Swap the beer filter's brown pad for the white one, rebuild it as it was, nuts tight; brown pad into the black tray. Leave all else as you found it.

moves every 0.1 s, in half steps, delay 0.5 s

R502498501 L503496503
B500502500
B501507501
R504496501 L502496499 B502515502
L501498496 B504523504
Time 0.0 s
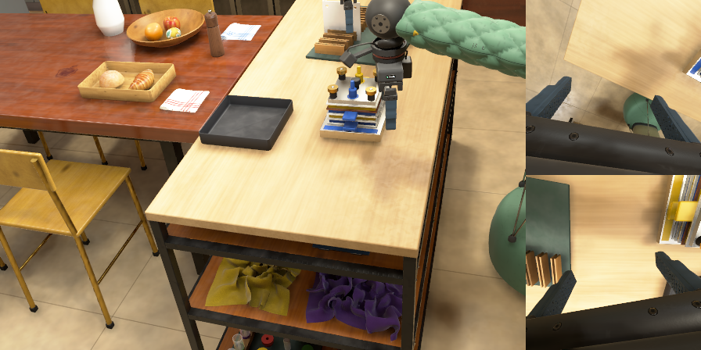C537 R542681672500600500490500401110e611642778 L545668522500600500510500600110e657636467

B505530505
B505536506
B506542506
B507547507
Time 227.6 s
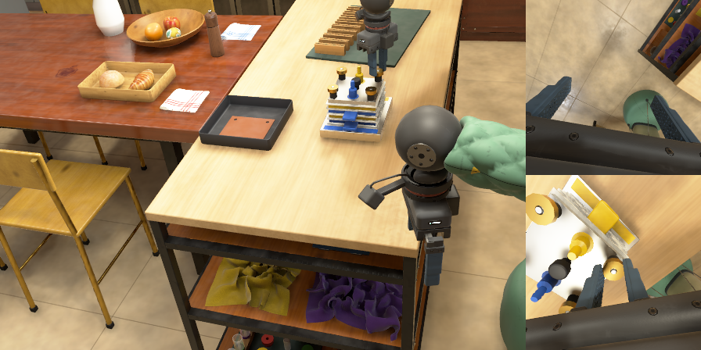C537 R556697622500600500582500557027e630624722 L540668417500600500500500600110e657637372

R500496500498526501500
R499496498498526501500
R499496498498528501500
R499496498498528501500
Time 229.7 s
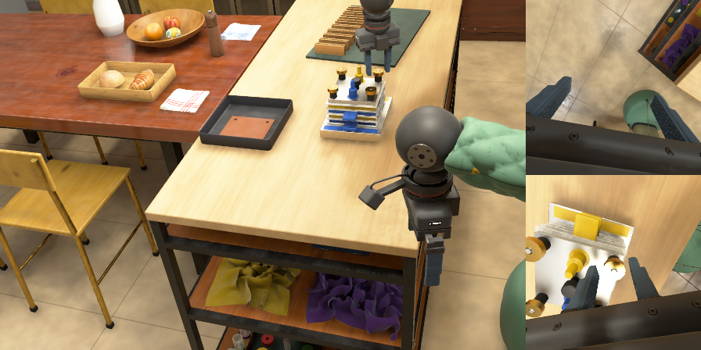C537 R556697621501600500599499516042e631622721 L540668417500600500500500600110e656637372

R478470490500420500500
R467478484500402500500e461508480
R462482482498394501500e454512474
R460486482498392501500e455516476
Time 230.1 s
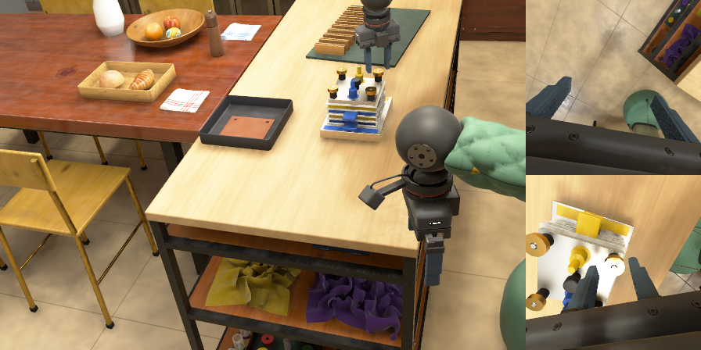C537 R555693621501600501597499523042e631621721 L540668417500600500500500600110e656637372

R460488482500390500500e452518475
R460490482500390500500e451518473
R459492480498394501500e453518472
R459496480498394501500e453522472
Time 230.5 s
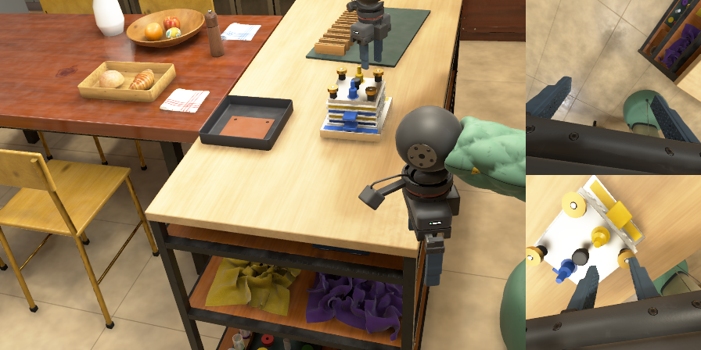C537 R549688618500600501562499578042e625623718 L540668417500600500500500600110e656637372

R459498480500390500500e451524471
R460500482500392500500e453524470
R460502482498390501500e454524469
R460508482498390501500e455528471
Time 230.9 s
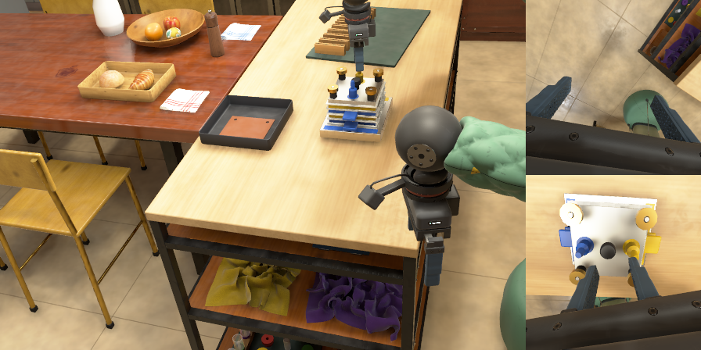C537 R540686614500600500488500599042e617626714 L540668417500600500500500600110e656637372

R462516482501390502500e455532471
R468524485501394502500e459536476
R478530490500398500500e466536482
R490530496498428501500e476532489
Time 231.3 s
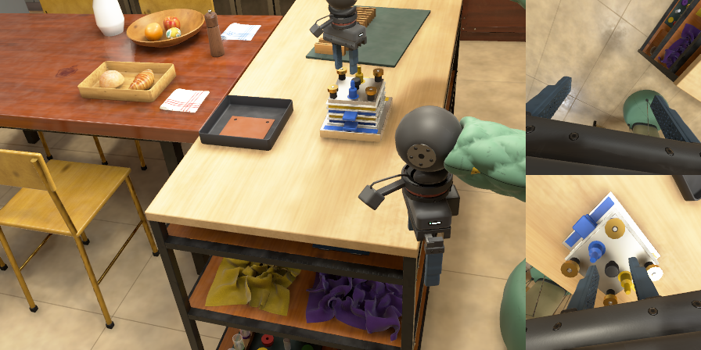C537 R530687609501600500420500560042e609630709 L540668417500600500500500600110e657637372

R498528501498464501500e484524494
R501520502500488500500
R503510501
R503504501500500500500
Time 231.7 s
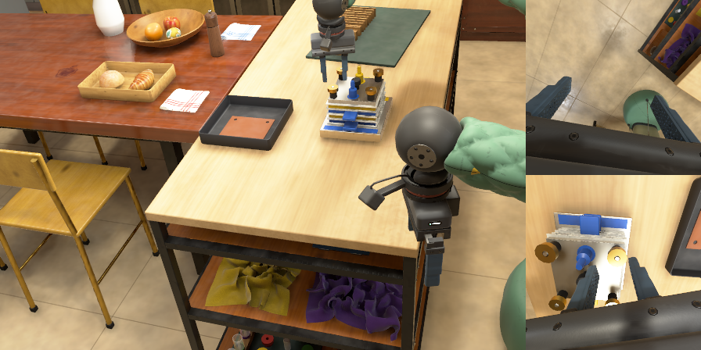C537 R523692606500600501401500486042e602636705 L540668417500600500500500600110e657637372

hold
hold
hold
hold
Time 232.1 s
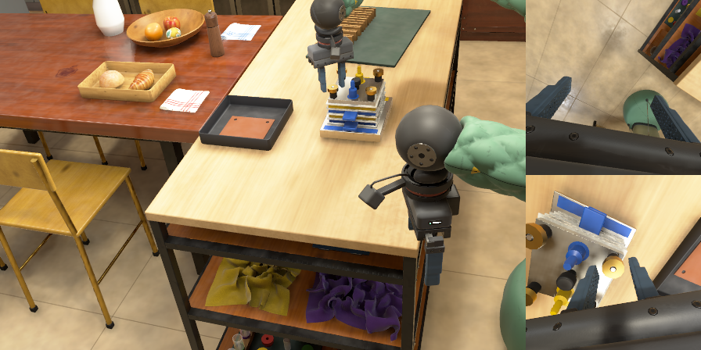C537 R522697605500600500405500470042e601639705 L540668417500600500500500600110e657637372

hold
R504496505
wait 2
R503498501
hold
R503498501500500500460
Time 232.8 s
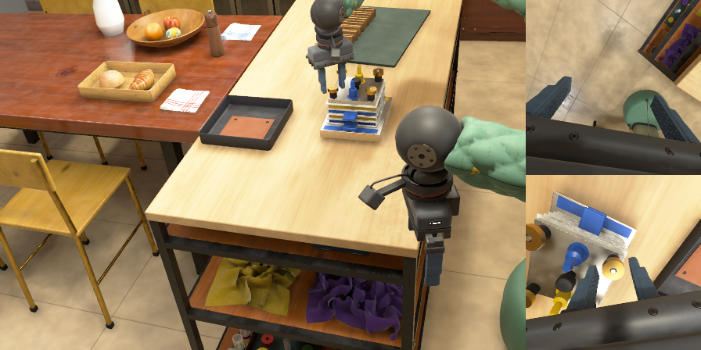C537 R523697606500600500405500470042e601639705 L540668417500600500500500600110e657637372

R501498502500500500460
R501498502500500500460
R503498501498500501460
hold
R504498500500500500500
R503498501500518500500
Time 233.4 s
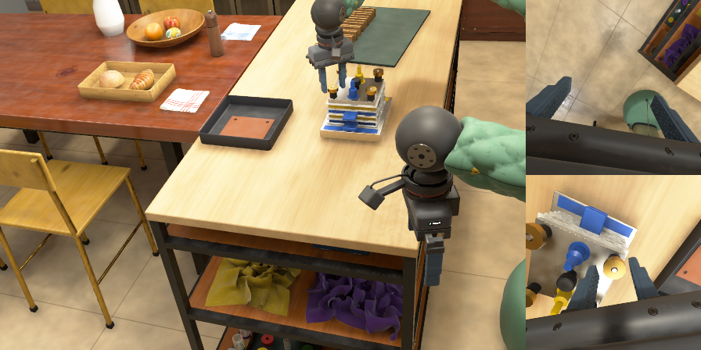C537 R523697606500600500405500470041e601639705 L540668417500600500500500600110e657637372

R503498501500560500500
R503498501500598500500e495484487
R503498501500614500500
R503498501500604500500
